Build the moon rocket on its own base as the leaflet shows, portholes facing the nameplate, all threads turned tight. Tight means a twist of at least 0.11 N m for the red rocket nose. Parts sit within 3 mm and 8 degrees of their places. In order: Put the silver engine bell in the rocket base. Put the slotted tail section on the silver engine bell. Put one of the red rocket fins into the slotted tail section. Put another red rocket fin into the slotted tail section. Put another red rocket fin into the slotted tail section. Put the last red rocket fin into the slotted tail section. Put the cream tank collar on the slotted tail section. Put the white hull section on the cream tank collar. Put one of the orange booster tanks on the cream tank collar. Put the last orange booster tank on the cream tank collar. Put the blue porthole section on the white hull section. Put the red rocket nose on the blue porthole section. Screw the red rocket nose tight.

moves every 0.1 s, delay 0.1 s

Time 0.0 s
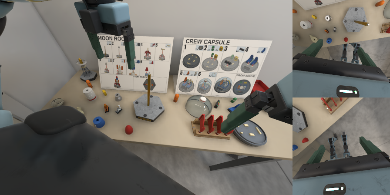C549 R555550264500600500587500450110e618507221 L479540321500600500587500451110e406510318

hold
L507500497502500499500
L519500494506500497500
L530500490510500494500
L537500487513500493500e524492506
L534499488512500493500e525493506
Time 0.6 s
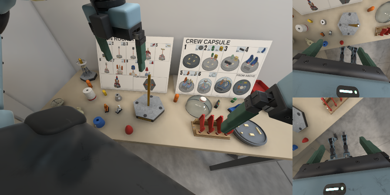C549 R555550264500600500587500450110e618507221 L489540317506599511587500451110e410508319

L526500491508500495500
L515500495505500497500
L506500498
hold
hold
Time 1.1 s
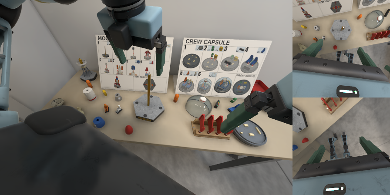C549 R555550264500600500587500450110e618507221 L498540314512597523587501451110e419505321

hold
B500501505
B498502517
B496504533
B495506548
B494507558
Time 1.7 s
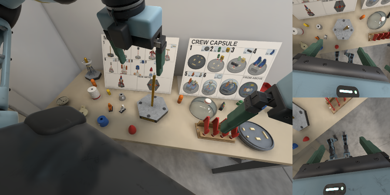C549 R555550264500600500587500450110e617507221 L498540314512597523587501451110e418505321

B493507565
B492508567
B492508565
B493507558
B495505547
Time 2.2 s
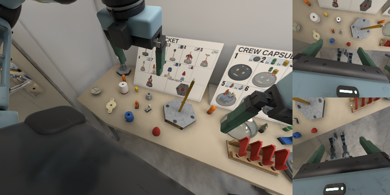C549 R555550264500600500587500450110e618507221 L498540314512597523587500451110e419505321

L502500500500500500500 B497504533
L502500500 B499502517
hold
hold
hold
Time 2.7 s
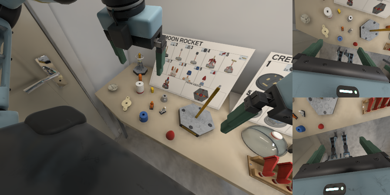C549 R555550264500600500587500450110e618507221 L499540314513597523587500451110e419505321

hold
hold
R513504498501500499464 L505510504502500499460
R529509496502500499500 L510521508504499498460
R544514495503500499500 L516531512506498497460
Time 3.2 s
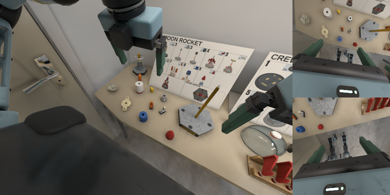C549 R557551264501600501587500450103e619508220 L499541315513596524587500451102e420505321

R554516494504500498500e523523458 L520538516508498495468
R558518493504500497500e521524453 L522543518509498495500
R558518493505500497500e516525453 L522544519509498495500
R559518492505500497500 L523545519509498495500
R560518492504500497500 L523544519510498495500e520518510
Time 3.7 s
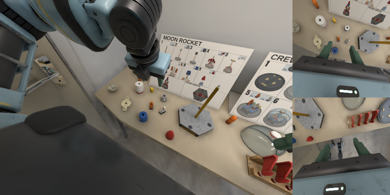C549 R582559261503600507587500450074e630522197 L509560323518591536589500454055e426513327

R560518493504500497500 L522544518510498495500e522519509
R559518493505500497500 L522544518510498495500e523522509
R559517494505500497500 L521541517509498495500e522523508
R559517493504500497500 L518536516508498496500e520521506
R555516494504500497500 L513528513505499497500
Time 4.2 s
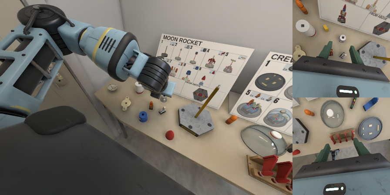C549 R618570256508598516587501450074e632534175 L522586334525581554591500458055e439525332

R549515495504500497500 L508520510503500498500
R538511496504500497500 L504510506
R526507497
R513503499
R504501501
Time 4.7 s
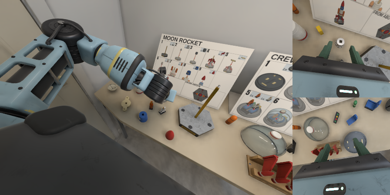C549 R642577252512597522587500451074e630539165 L526596338526577559591500459055e443531333

hold
hold
hold
L502509509
L505518517
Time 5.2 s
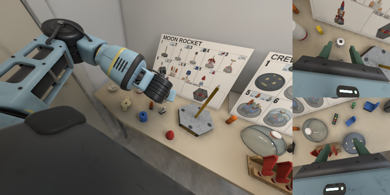C549 R643577253513597522587500451074e630539165 L527596339527577559591500459055e443531333

L506522517
L505519512e507509500
L503511506
hold
hold
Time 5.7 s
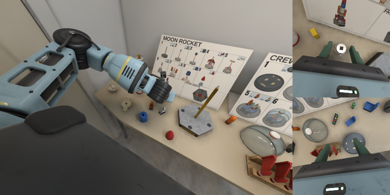C549 R643578253513597522587500451074e630539166 L529606346526577559591500459055e445537333

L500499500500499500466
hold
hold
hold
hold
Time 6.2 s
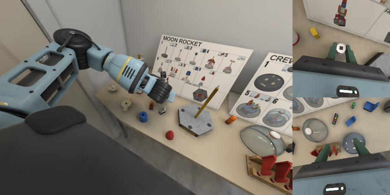C549 R643578253513597522587500451074e630539166 L529606345526577559592500460027e445537333

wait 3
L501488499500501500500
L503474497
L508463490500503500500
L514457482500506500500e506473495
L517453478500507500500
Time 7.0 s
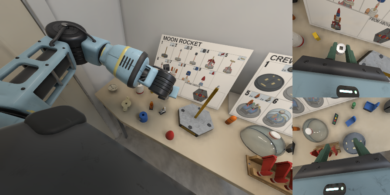C549 R643578253513597522587500451074e630539165 L531596343527577558591500458027e445532333

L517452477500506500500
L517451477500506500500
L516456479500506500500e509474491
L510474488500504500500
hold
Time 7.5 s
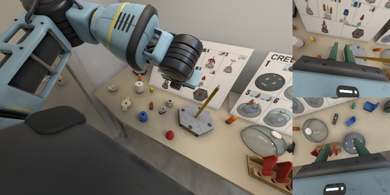C549 R643577253513597522587500451074e630539165 L540569330534577554585500447021e449516329

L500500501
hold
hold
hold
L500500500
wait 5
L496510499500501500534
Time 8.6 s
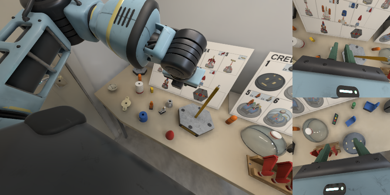C549 R643577253513597522587500451074e630539165 L540567330535577554584500446021e450515328

L491522498500503500500
L486533497500504500500
L483540496500505500500e486520507
L483541496500505500500e486520506
L485537496500504500500e489521505
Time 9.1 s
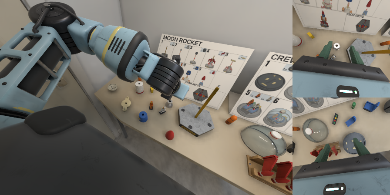C549 R643577253513597522587500451074e630539165 L535580329538577552581500441055e445522331

L491530499500503500500e493518504
L497521502500502500500
L500511502
hold
hold
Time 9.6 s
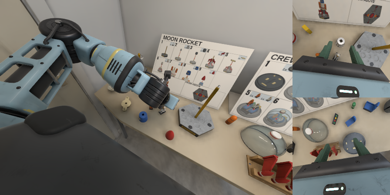C549 R643577253513597522587500451074e630539165 L531595329540576550578500437055e442531333

hold
L500500500
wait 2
L504506505
L507513510
L508517512
L508518511499500500500
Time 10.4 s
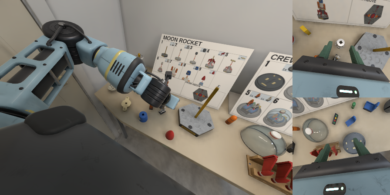C549 R643577253513597522587500451074e630539165 L533597331540576550578500437055e443532333

L507517510e505509501
L506513508e506504500
L503507504e503503500
hold
hold
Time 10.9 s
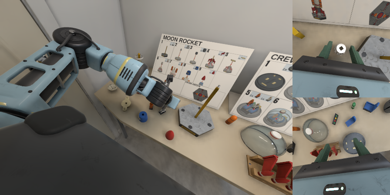C549 R643577253513597522587500451074e630539165 L536604335540577550578500437055e446536333

hold
L501500500500500500466
hold
L500500500
hold
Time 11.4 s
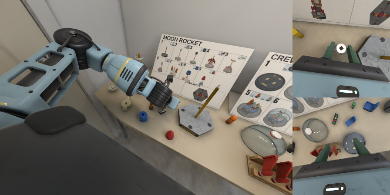C549 R643577253513597522587500451074e630539165 L536605335540577550578500437033e446537333

hold
hold
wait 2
L502486499500502500500
L505470498500505500500
Re500500499 L513456495500513500500e493472496
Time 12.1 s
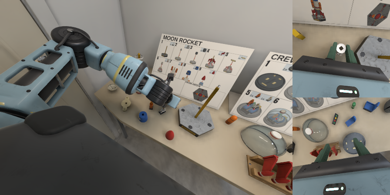C549 R643577253513597522587500451074e630539165 L537601335541577549576500435027e445535333

L521448493500521500500e493466494
L524443492500524500500
L524444491500524500500
L524443491500525500500
L524443491500525500500
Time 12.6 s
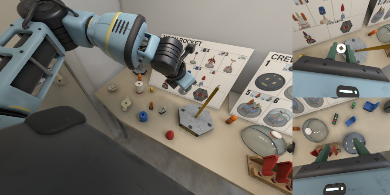C549 R643577253513597522587500451074e630539165 L548571330557577529545500411027e442520330

L522447491500523499500
L519453492500520499500e511490496
L515464494500516500500
L510475496500511500500
L505488498500506500500
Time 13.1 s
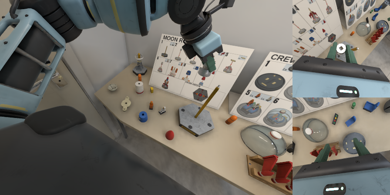C549 R643577253513597522587500451074e630539165 L558546326564577505509499400027e446513328

hold
hold
hold
hold
L503501489
L507501478
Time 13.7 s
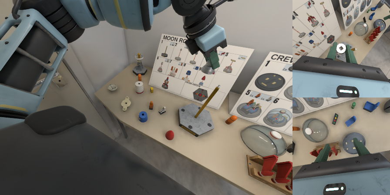C549 R643577253513597522587500451074e630539165 L559544325564577503506499400027e447514328

L509500472
L509501471
L508503476e510492495
L506504482e507492495
L502503490e504497498
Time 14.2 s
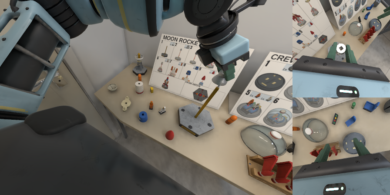C549 R643577253513597522587500451074e630539165 L563545311564577504506500400027e453510326

Le501500500
hold
L500500501
hold
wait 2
L500502500
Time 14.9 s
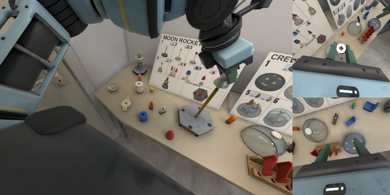C549 R643577253513597522587500451074e630539165 L564546310564577504506500400027e453509325

L500504501
L500506501
L500506500
L500506500
L500505500
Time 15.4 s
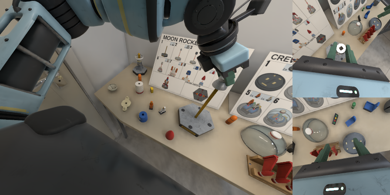C549 R643577253513597522587500451074e630539165 L564548310564577504506500400027e453510326

L500506500
L500506500
hold
L500501500
hold
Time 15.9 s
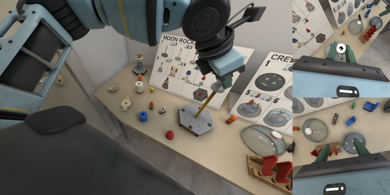C549 R643577253513597522587500451074e630539165 L564551310564577503506500400027e454511326

hold
L500506500
L500517500
L500528500
L500534500
L500537499
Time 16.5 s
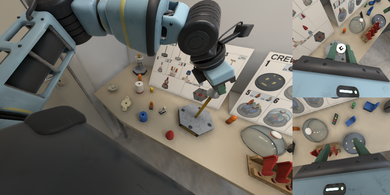C549 R643577253513597522587500451074e630539165 L564560310564577504506500400027e454514327

L499538499
L499539499
L500539499
L500538499
L499537499
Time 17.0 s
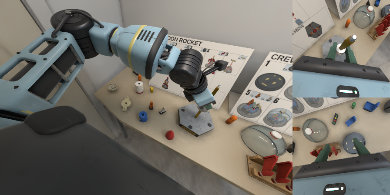C549 R643577253513597522587500451074e630539165 L564581310564577504506500400027e456525330

L499535499
L499530499
L500523500
L500515500
L500507500
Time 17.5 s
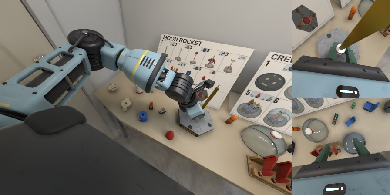C549 R643577253513597522587500451074e630539165 L564597310564577504506500400027e457537332

L500503500
hold
hold
L500500500500500500500
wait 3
L500500500500500500525
hold
hold
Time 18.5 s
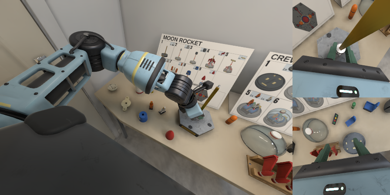C549 R643577253513597522587500451074e630539165 L564598310564577504506500400027e457538332

hold
hold
hold
R505501500501502499500 L498496500500500502500
R517504499503508498500 L491485499499500507500
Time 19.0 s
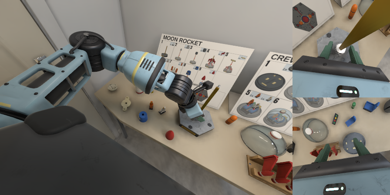C549 R643577253513597522587500451074e630539165 L564598310564577504506500400052e457538332

R530507497505516497500 L483473496499499511500
R544510495508523494500 L474463490499496514500
R554512494509527492500 L466460483498492515470e494459492
R558513493508529491500 L461463475498488514500e493459490
R559513492507529489500 L459469470498485513500e494463489
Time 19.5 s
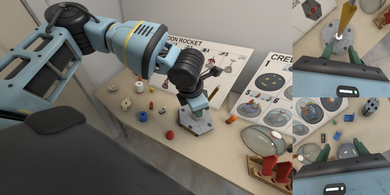C549 R662582251529592525566500425074e629541163 L553583306547588505513499401047e455522330

R559513492506530488500 L458471469497484512500e493466488
R558512491505529488500 L457470471496481512500e490467487
R554512491504527488500 L455468479495476511500e486473488
R545511492502523489500 L460470496495473509500e482487495
R532510496501515493500 L474479525497471505500e479498501
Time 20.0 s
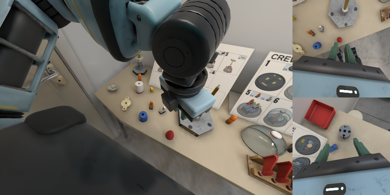C549 R694589245558581510517500401074e631542170 L529565291524596512546499411022e449504323

R519510499501508496500 L488491547499471502500e481503503
R509506500 L498502557501474500500e487506504
L503513554502479499500e494511506
L503529541502485499500e499516508
L502537526502491499500e502517508
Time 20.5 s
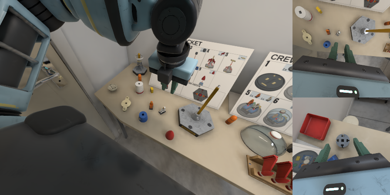C549 R703593244564577501502500400074e633544175 L523562313514597519582499443022e441506325

L501533512e503514506
L500524503
L500512500
L500503499500499500500
hold
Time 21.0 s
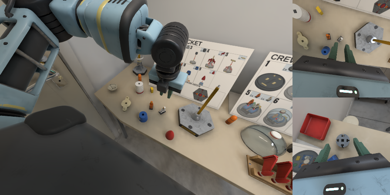C549 R703593244564577502502500400074e633544175 L523576320513597522587500450022e442513328

hold
R503509499
R507518498
R510521498
R510520499
